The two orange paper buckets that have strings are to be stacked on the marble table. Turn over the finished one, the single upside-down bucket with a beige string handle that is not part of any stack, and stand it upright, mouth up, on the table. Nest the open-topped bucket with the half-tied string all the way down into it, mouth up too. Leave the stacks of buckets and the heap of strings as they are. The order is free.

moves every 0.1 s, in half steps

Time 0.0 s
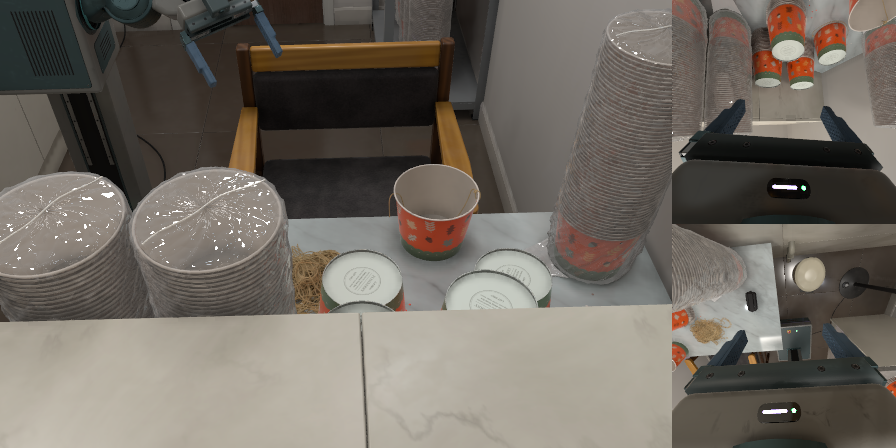C544 R350628417500600500400500501110e315607495 L464640486547561436585489551110e498637581

R496498505 L497496502
Re501506497 L498496501498500501500
L504494495496496505500e501508494
L513492484491488516500e501510494
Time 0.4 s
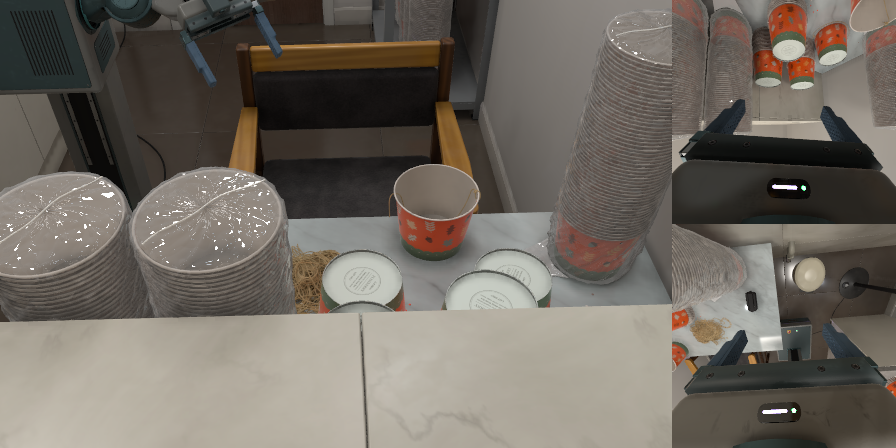C544 R350628417500600500400500501110e315607494 L465639485546561436585491552110e498639580

L530488473485478527500e499504498
R496500508 L544484458476470540500e503520486
L562484446468460553500e503532479
Re501492504 L582486435462450565500e504540473
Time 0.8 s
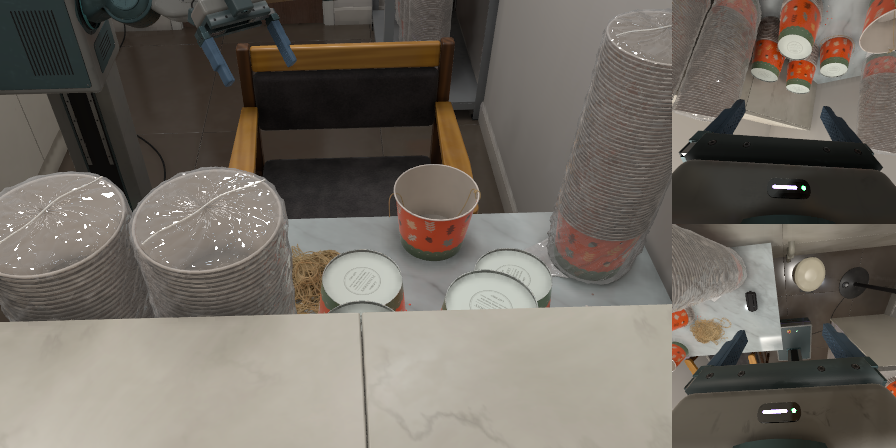C544 R350628417500600500400500501110e315608494 L473638478543563436573518566110e499640578

L599492428458440574500e503546469
L618500425454430582500e502548467
L635510425451422589500e500554464
R494498506e500498500 L653526426450414594500e499558462
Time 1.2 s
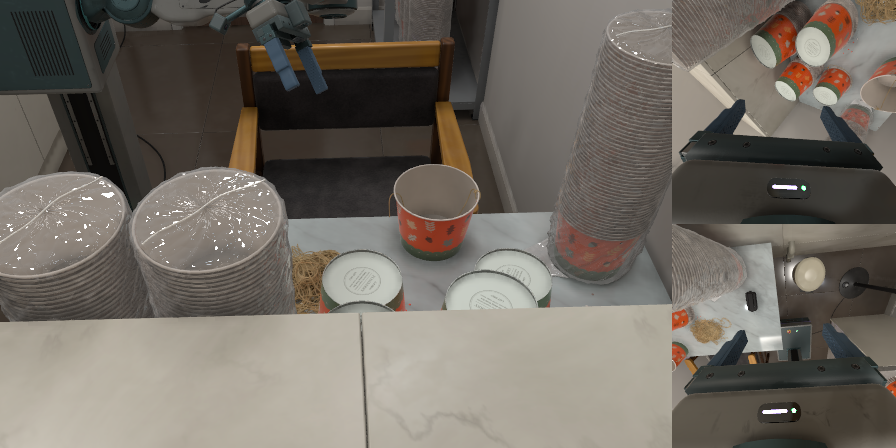C544 R350629417500600500400500501110e315607494 L492638465538566435525560576110e499648573

Re501498502 L666544431450408597500e497562461
L674566440451402599500
L679586454452398597500
L678606466456396595500
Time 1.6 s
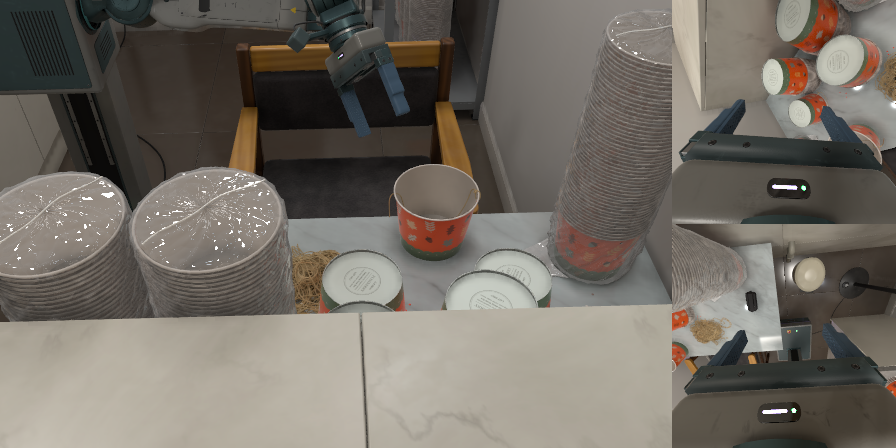C544 R350628417500600500400500501110e315607494 L521650455534570437449570550110e498657568

L670624479460396590500
L659636492463398585500
L643644504468402577500
L627646516472408570500
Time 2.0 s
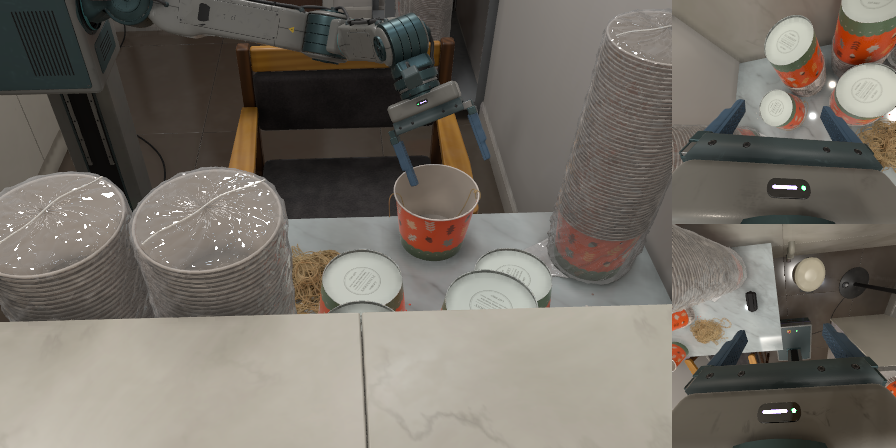C544 R350628417500600500400500501110e315607494 L547672452534574442408538495110e497666562

L606642525477416559500
L587630528482426551500
L568614529485436542500
L550592527488450532500
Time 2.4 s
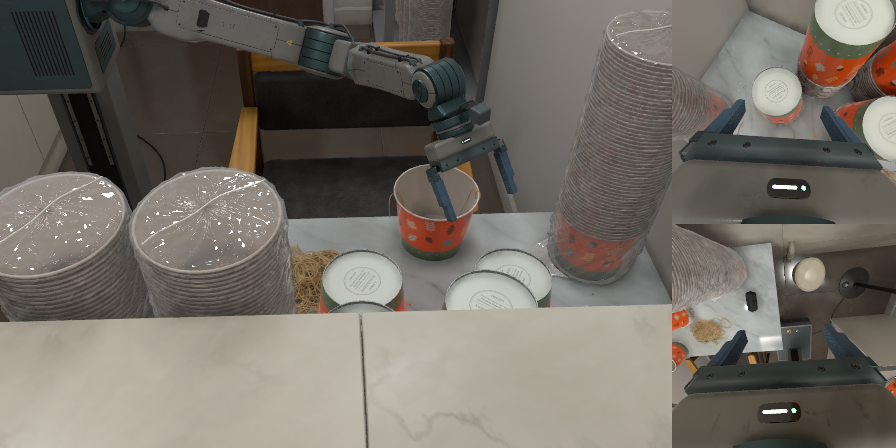C544 R350628417500600500400500501110e315607494 L562693456534578448411508455110e495673558

L532568522493462522500
L518540517496476512500
hold
L500504507499496503500
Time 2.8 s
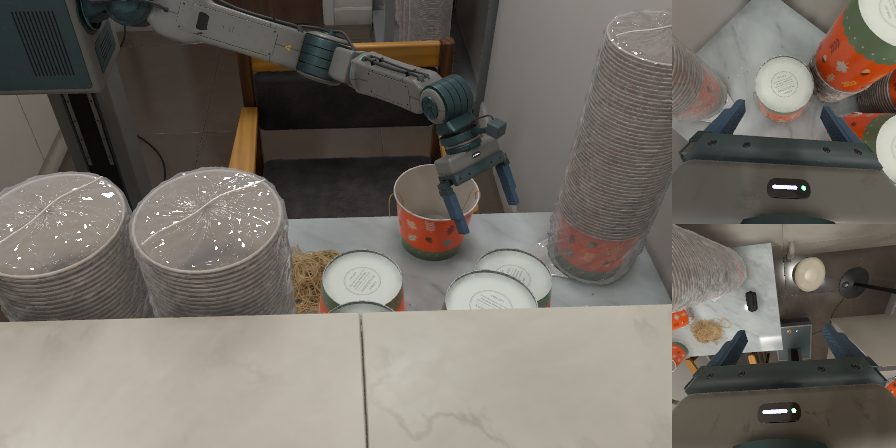C544 R350628417500600500400500501110e315608494 L565701458535580451418500443110e494676557

hold
L498496504
hold
L497496502500500500460
L501508497500500500460
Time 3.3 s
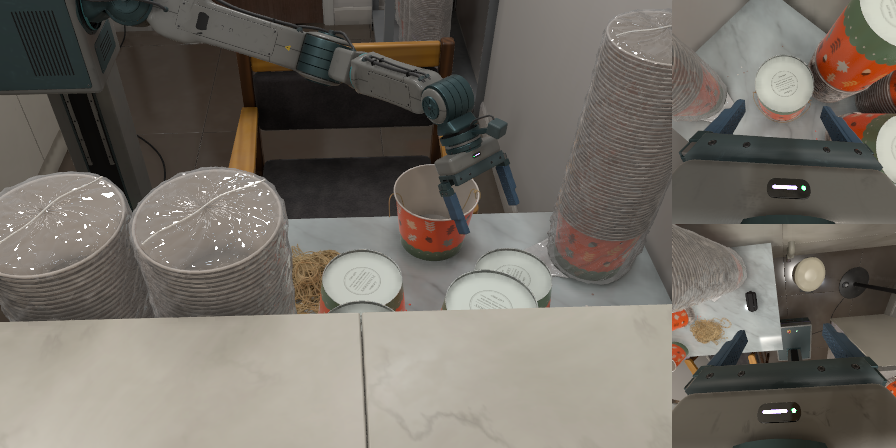C544 R350628417500600500400500501110e315608494 L565701458534580451418500443110e494676557

L508526490500500500460
L513548479
L519568470499500498460
L518578469499500498466
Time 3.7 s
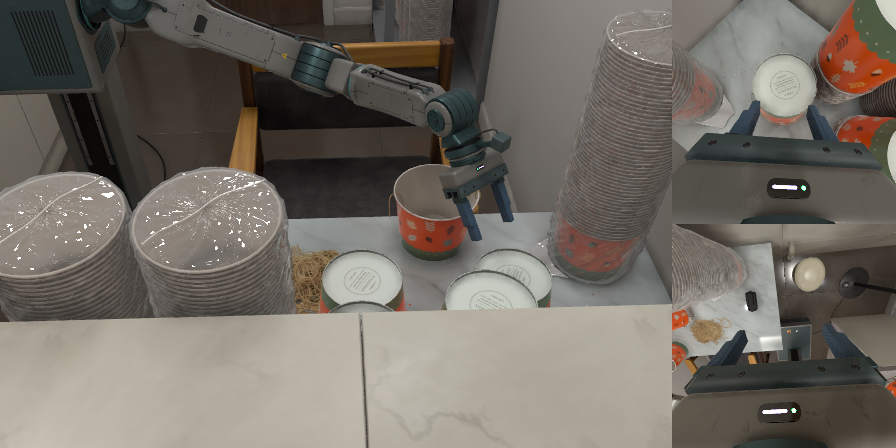C544 R350628417500600500400500501110e315608494 L567708455534580451418500443060e491680551

Re502496503 L517578472
L511568481
L503556491
L497534502
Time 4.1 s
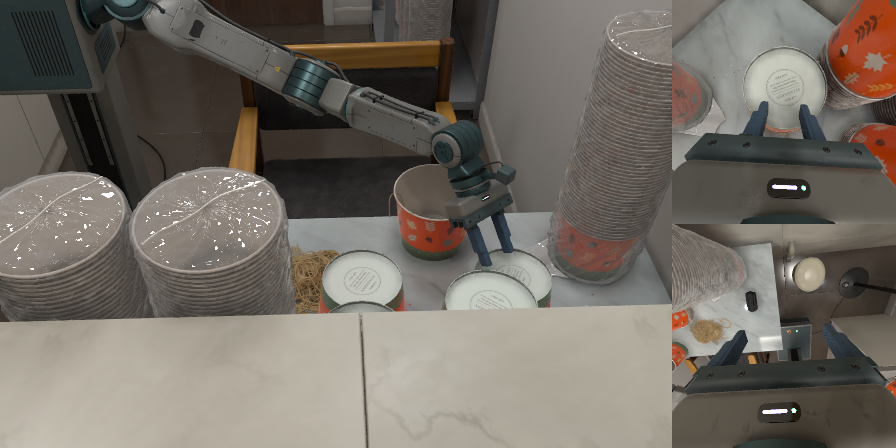C544 R350628417500600500400500501110e315607494 L570720451534580450418500443044e487684542

L490514514
L485510527503494501500
L482510534503484501500
L476510540502474503500
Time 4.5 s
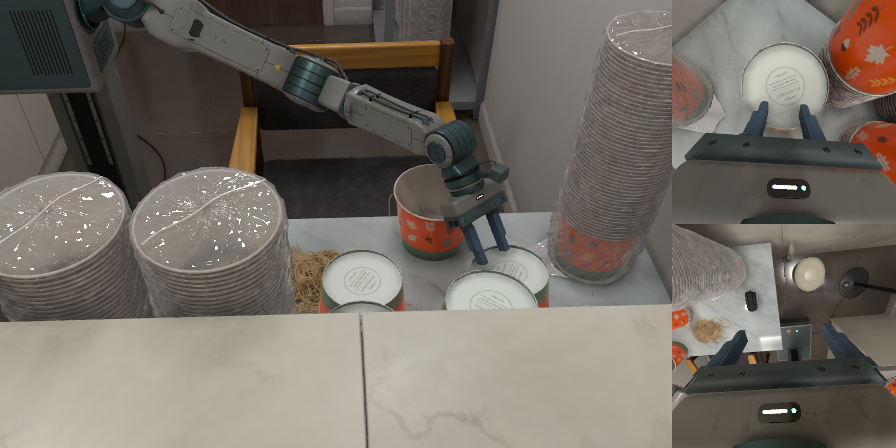C544 R350628418500600500400500501110e315607494 L568720453537579451419500441044e488685548

L470510545502464503500
L464512544502458503500
L459514540502456503500
L455518533501454502500
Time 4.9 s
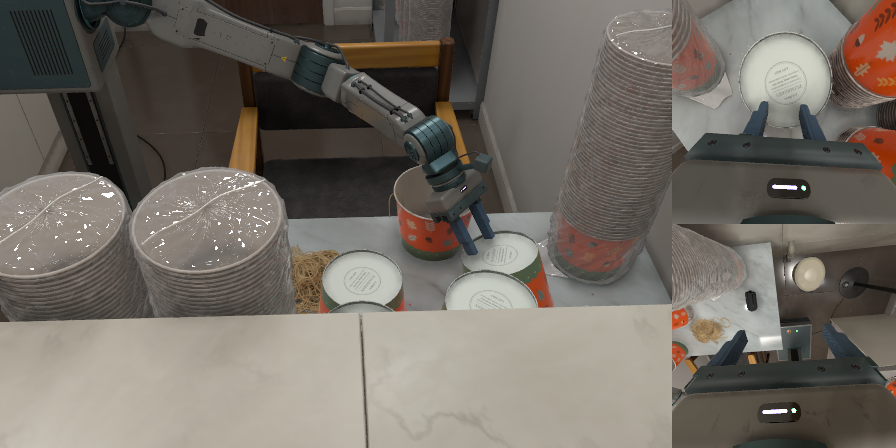C544 R350628418500600500400500501110e315607494 L564719459545579458431500427044e492684560

L451520528501454502500
L450524522501454502500
L452526515499454503500
L457528508498454501500
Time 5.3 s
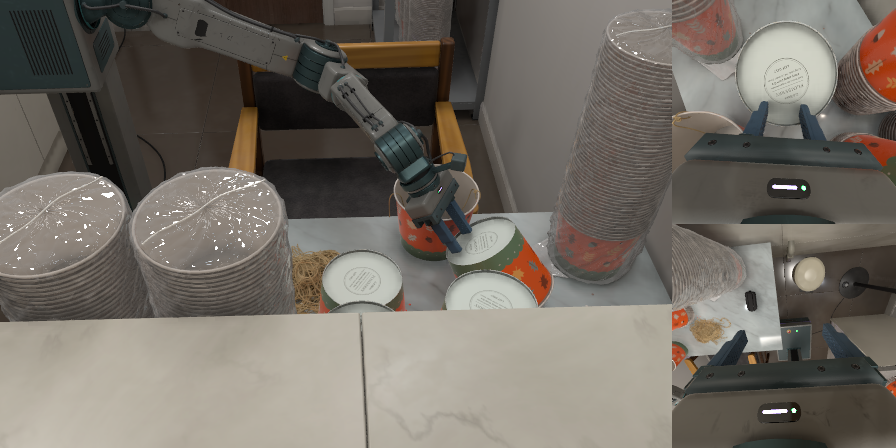C544 R350628418500600500400500501110e315607494 L556721464554579471452501412044e492686563

L460528501497454499500
L465528495497460495500
L469530494497468492500
L476530497496478491500
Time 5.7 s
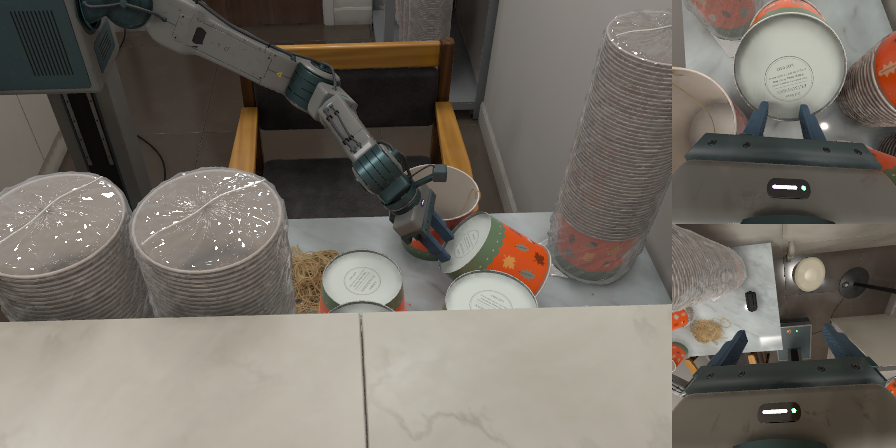C544 R350629417500600500400500501110e316607494 L550725464561578484474500403044e487695557

L478526500498488489500
L485528503498494489500
L492532503498498489500
R496500508 L501542502498500489500
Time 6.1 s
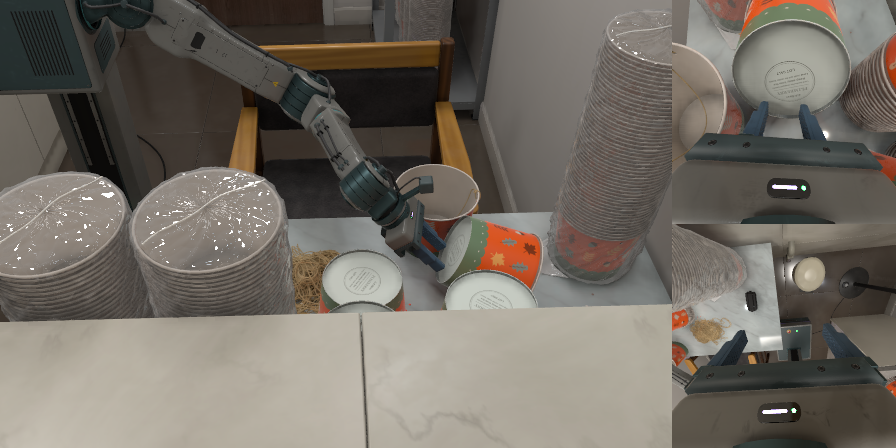C544 R350628417500600500400500501110e315607494 L547731463566574488482500402044e484700556

L508550502497500488500
L512556499498500489500
L514558500
L517544500
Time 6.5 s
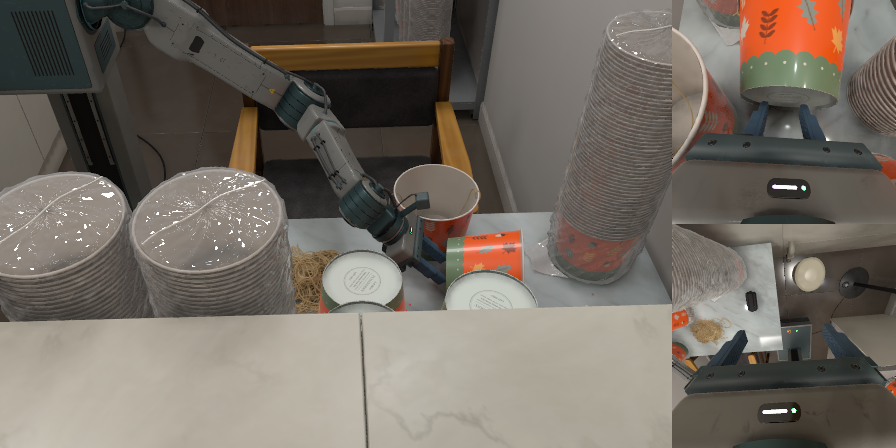C544 R351628417500600500400500501110e315606495 L549741463571570487482500402044e481705556

L521526498
R494500506 L534508496
L552500491
L564496491
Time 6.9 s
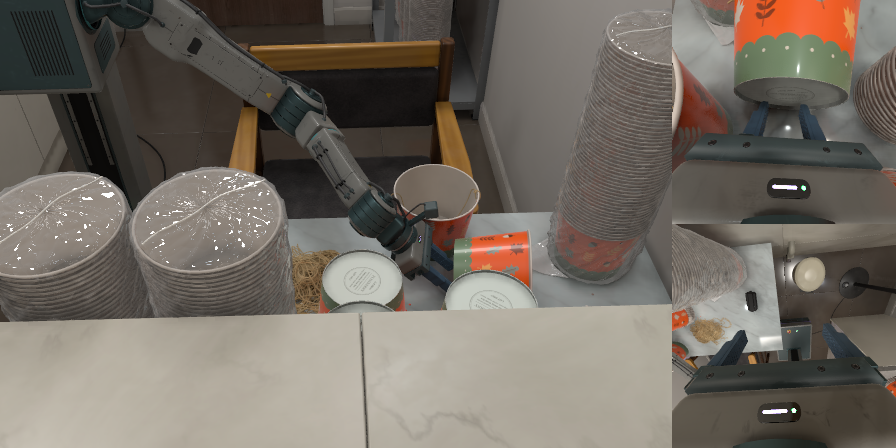C544 R350628417500600500400500501110e315607494 L555744462571569487482500402044e479706552

L565496490
L553494493
L538492496
L512474499498500501500
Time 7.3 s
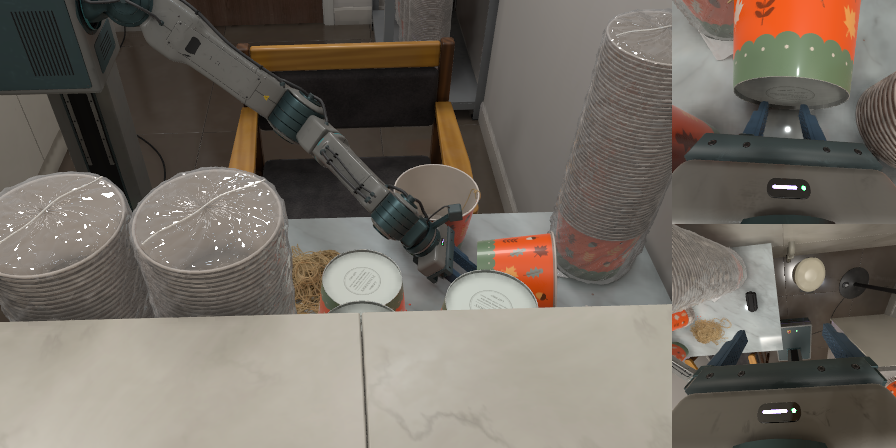C544 R351628417500600500400500501110e315608494 L564745460571570487482500402044e478704545

L488448503501500504500
L474416508501500509500
L472390509503500515500
Re501494504 L482376505503500519500
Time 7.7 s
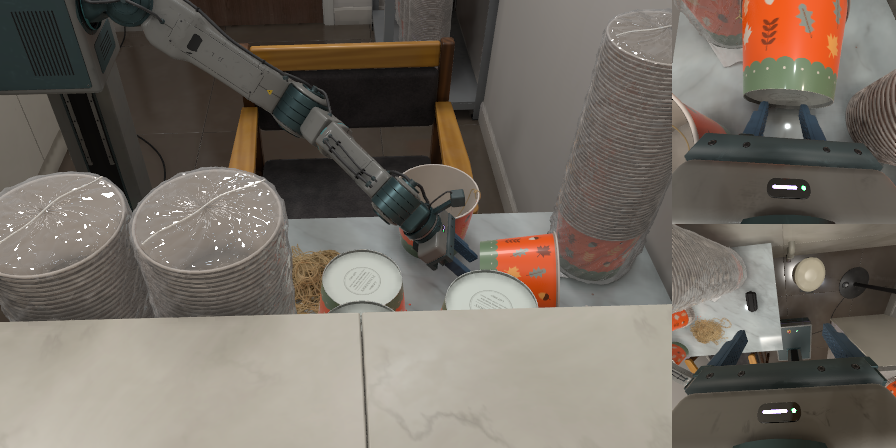C544 R351628417500600500400500501110e315608494 L562734461568572488482500402044e481700547

L495368503504500524500
L519380499505500521500
L540400495502500518500
L542432494502500511500
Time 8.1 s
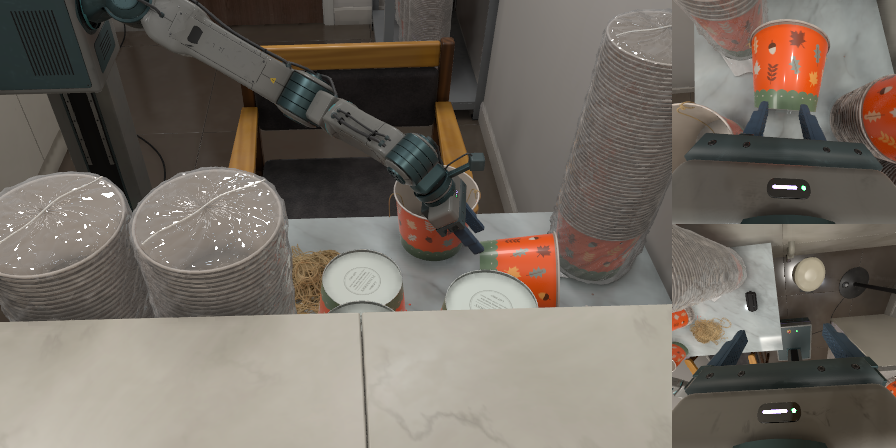C544 R350628417500600500400500501110e315607494 L564715460559580489482500402044e484690541

L527462496502500506500
hold
hold
L498494504
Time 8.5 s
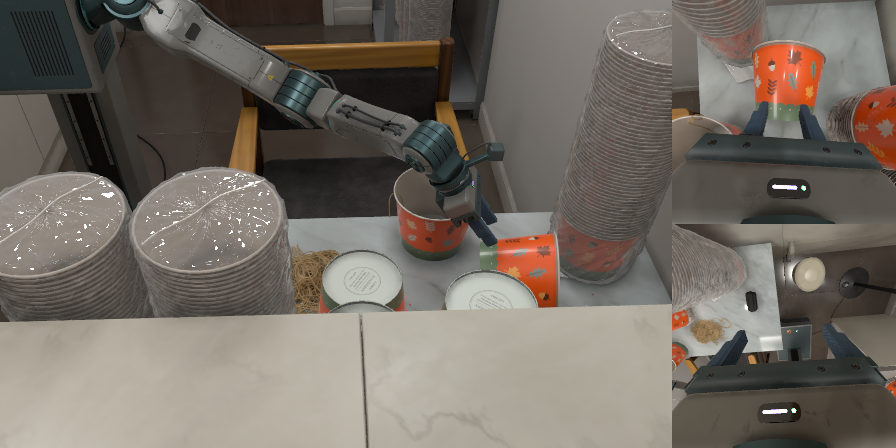C544 R351629417500600500400500501110e315607494 L568711459556582490482500402044e483686536

hold
hold
hold
L495494503
L494492506
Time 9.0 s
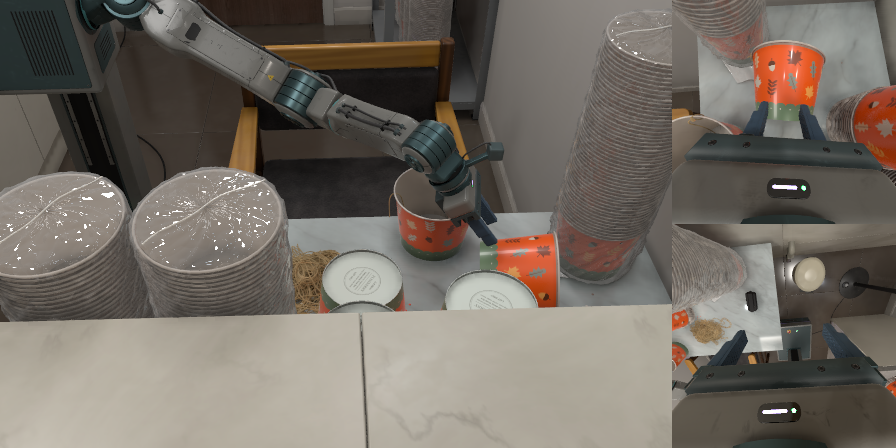C544 R350628417500600500400500501110e315607494 L568711459556582490482500402044e483686536

hold
L496494505
hold
hold
L506512498
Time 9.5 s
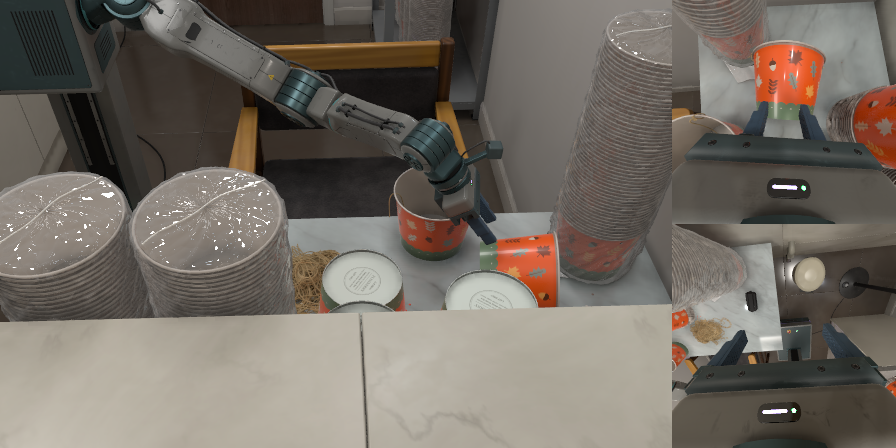C544 R350628417500600500400500501110e315607494 L567710460557582490482500402044e483686536

L514528493
L520544491
L521552488498498501500
L514550493
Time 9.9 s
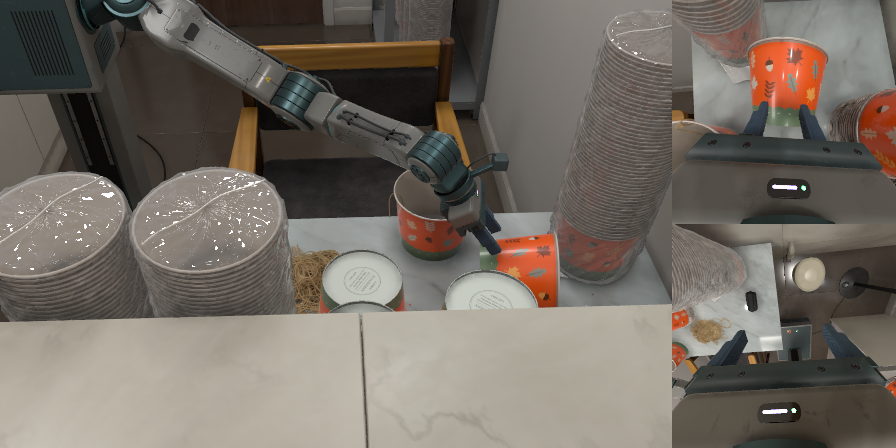C544 R350628417500600500400500501110e315607494 L571717458556582490482500402044e481686532

L505542497
L494524502499500498500
L483512507
L472510509
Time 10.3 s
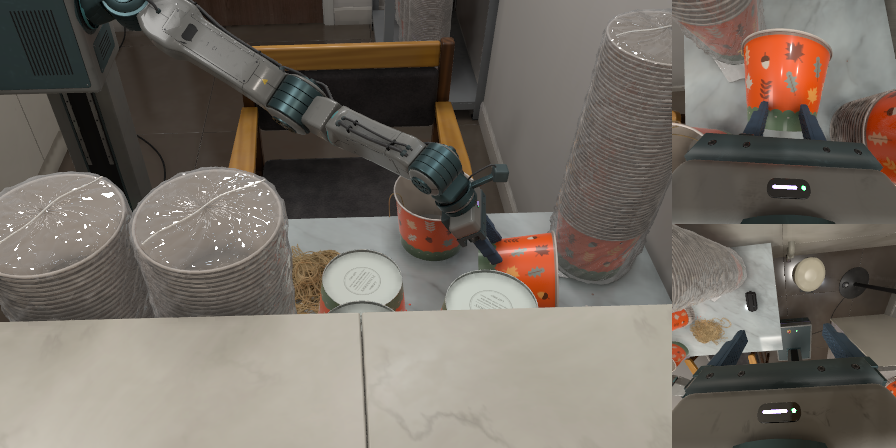C544 R350628417500600500400500501110e315607494 L571721457557582489483499402044e480687531

L465512509
L458514509
L451516509
L449518510
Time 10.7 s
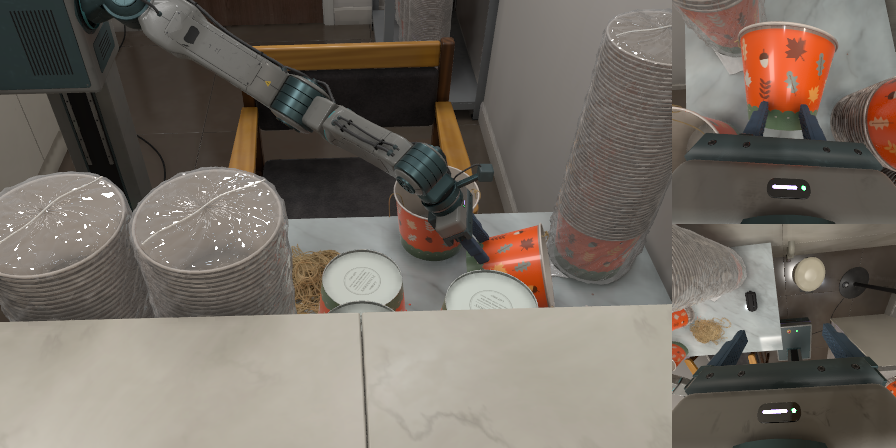C544 R350628417500600500400500501110e316607494 L565722459557581489483499402044e482691538

L452518511
L458520509501500497500
L464522507498500494500
L468526507499500491500
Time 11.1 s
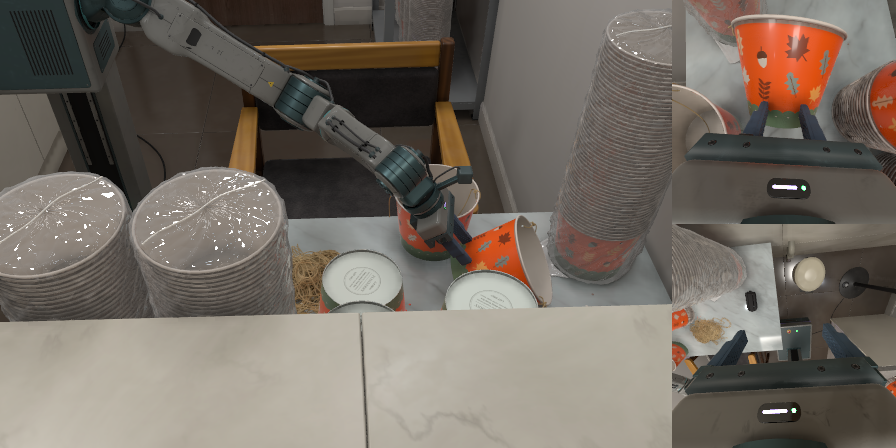C544 R350628417500600500400500501110e316607494 L557723460559580489483500402044e483695545

L474532508499500491500
L480538506499500491500
L485544506499500491500
L488554503499500491500
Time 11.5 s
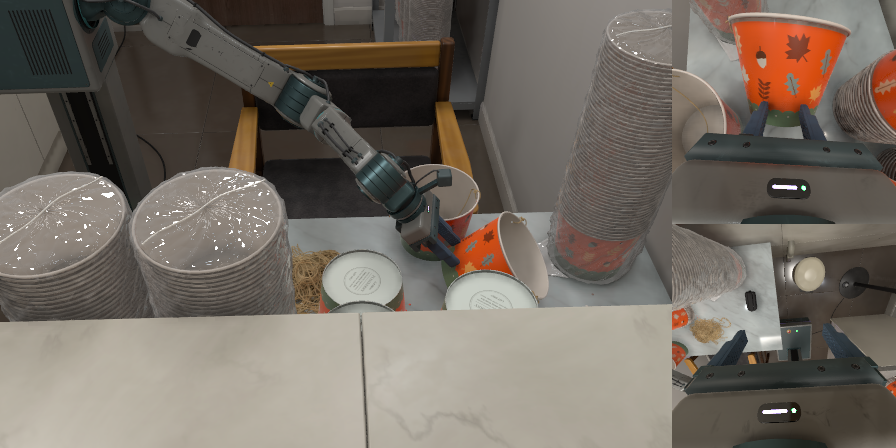C544 R349628418500600500400500501110e316607494 L553725461565575488483500402044e483698550

L492564503499500491500
R507502500 L498576501499500491500
L502566499498500489500
L493548504
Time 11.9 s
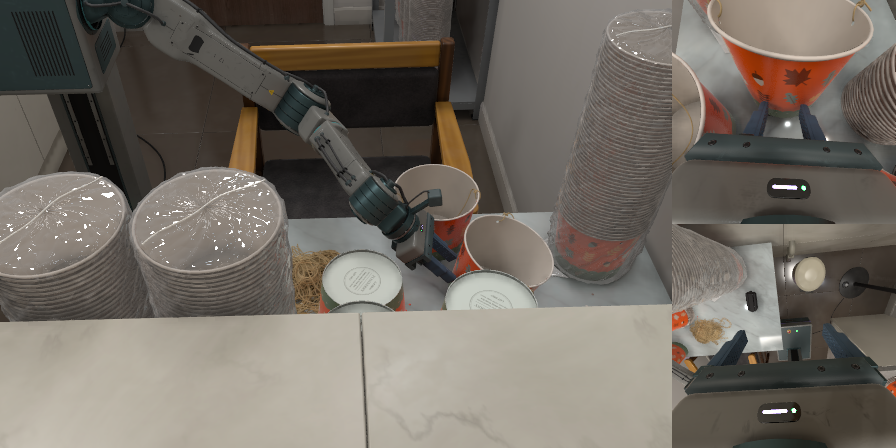C544 R352629417499600501400499500110e316607494 L553737460569571488483500402044e481704552

L490538507
Re500500500 L496530505
R494500509 L498522501
L487490502499500503500
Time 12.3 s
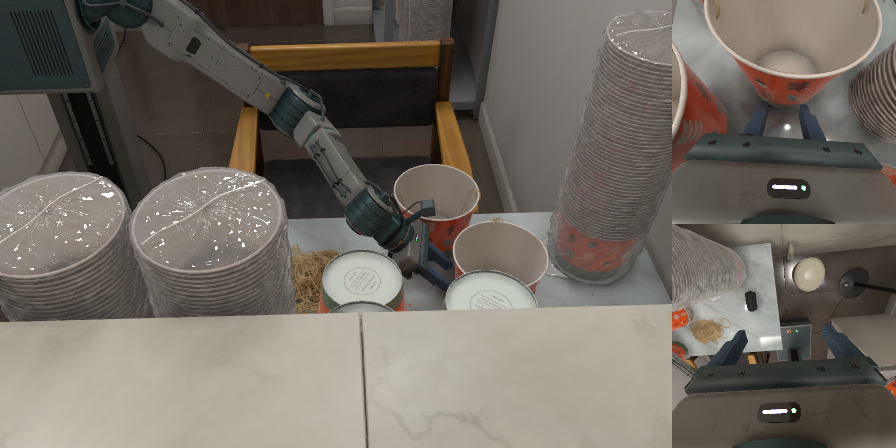C544 R350628418500600500400500501110e315606495 L552743461571569487483500402044e479707552

R502502503e501510497 L470450506502500506500
Re500502500 L461408510502500511500
Re498500501 L460382513502500518489
L473372521505502525500
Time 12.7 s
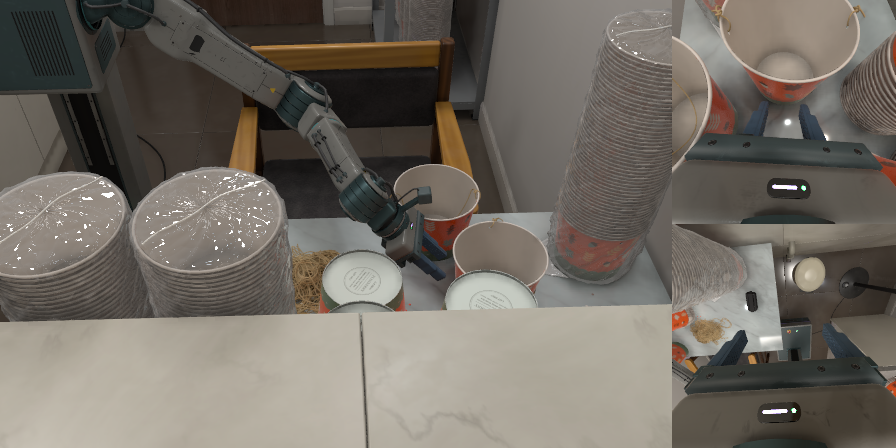C544 R351628417500600500400500501110e315606494 L547733462567573488483500402044e482702555

L485378532510504532500
L497404553514506539500
L502432574518508541500
L503456590519510543500
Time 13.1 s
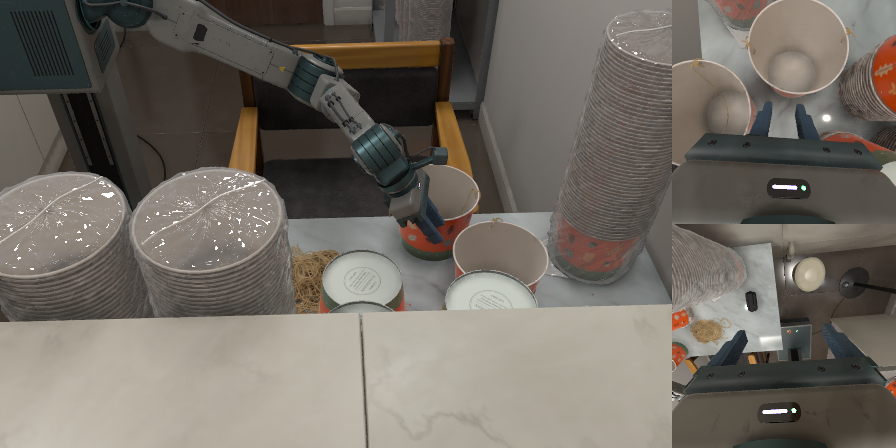C544 R350628417500600500400500501110e315607494 L546718467554584491480502402033e490688558

L503472594519512538500
L502482571512508528500
L501488540507504517500
hold
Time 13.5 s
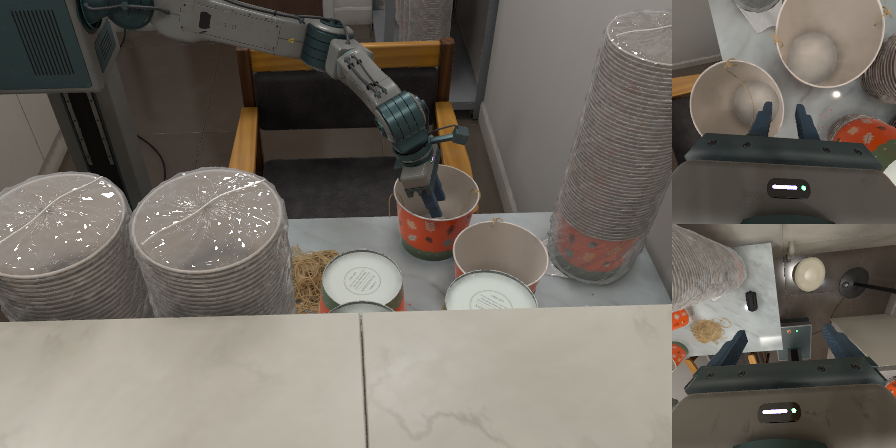C544 R350628418500600500400500501110e315607494 L547713480536593497474506404033e496674566

hold
hold
hold
L497496507
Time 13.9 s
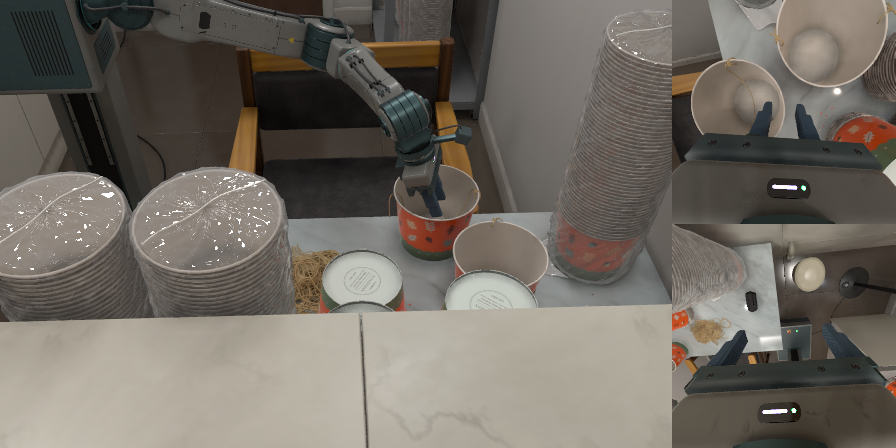C544 R350629417500600500400500501110e315607494 L547713480534594497474507404033e496674566

L496500505
L493518504
L489540505
L490552507502500499500
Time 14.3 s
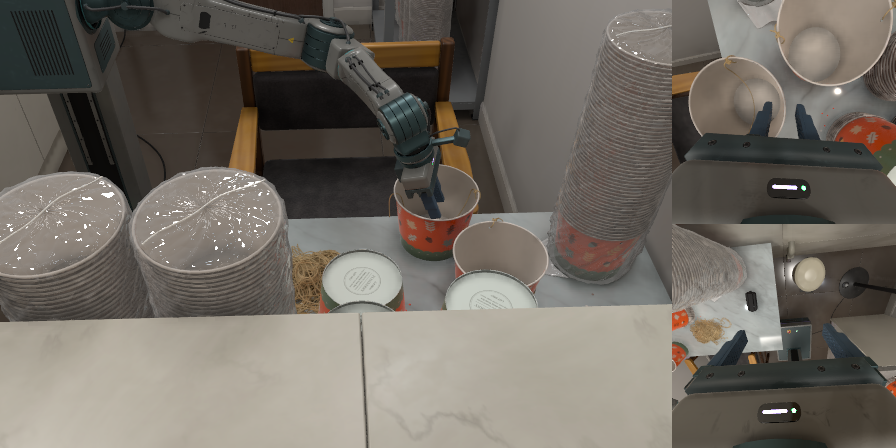C544 R350628417500600500400500501110e315608494 L546716480534594497474507404033e496674567

L492550506
L496534505
hold
hold
